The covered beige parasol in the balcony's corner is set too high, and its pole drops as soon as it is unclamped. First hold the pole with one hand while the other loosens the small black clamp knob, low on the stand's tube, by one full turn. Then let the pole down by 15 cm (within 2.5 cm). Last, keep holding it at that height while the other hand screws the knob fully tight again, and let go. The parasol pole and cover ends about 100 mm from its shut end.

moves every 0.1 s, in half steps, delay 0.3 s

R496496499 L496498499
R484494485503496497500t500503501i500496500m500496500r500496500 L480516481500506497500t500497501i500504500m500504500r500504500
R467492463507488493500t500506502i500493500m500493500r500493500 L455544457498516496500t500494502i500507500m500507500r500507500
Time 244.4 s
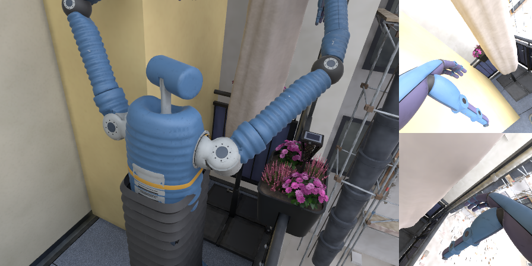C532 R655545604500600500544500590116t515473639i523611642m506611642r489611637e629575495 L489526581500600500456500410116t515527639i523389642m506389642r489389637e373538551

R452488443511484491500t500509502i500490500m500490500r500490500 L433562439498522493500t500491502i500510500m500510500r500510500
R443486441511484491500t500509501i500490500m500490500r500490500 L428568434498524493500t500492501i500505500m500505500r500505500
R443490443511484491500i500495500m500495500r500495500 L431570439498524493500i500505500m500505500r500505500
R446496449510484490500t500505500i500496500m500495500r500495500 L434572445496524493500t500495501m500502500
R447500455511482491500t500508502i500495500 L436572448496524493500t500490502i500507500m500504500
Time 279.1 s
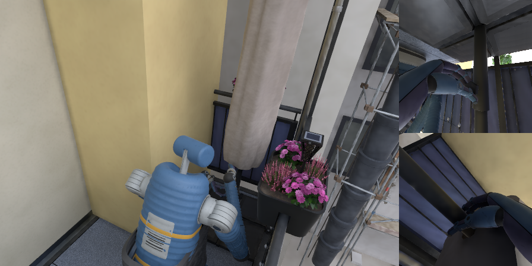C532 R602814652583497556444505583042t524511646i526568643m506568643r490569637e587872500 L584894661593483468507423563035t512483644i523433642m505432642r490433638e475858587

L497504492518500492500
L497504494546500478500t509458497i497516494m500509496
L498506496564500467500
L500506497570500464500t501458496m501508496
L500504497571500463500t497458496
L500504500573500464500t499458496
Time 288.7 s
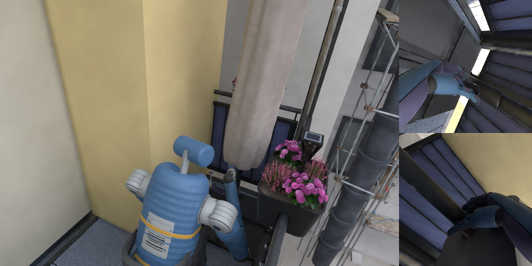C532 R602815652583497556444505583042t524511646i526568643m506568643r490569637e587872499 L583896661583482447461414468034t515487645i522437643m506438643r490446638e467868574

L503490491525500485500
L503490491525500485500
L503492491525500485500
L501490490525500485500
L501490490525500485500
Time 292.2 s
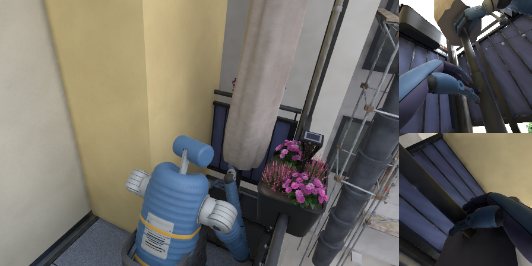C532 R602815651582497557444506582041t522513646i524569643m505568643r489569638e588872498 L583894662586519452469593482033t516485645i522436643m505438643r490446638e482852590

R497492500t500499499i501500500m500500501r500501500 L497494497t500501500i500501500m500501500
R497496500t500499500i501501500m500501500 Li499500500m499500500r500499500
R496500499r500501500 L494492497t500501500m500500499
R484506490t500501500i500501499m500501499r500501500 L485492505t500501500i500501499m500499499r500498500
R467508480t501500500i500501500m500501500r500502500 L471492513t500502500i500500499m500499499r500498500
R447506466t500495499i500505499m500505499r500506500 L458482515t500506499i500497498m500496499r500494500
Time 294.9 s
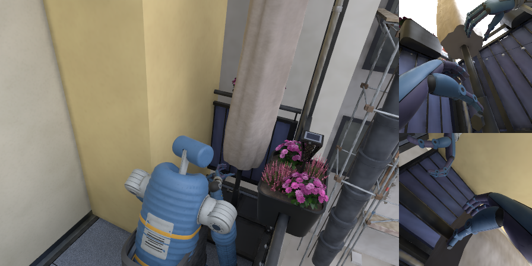C532 R576819634583497556444505583087t515491641i523593642m506592642r489593638e567881485 L569874658585519452469594483080t515506641i523411642m506411642r490410638e476866571

done
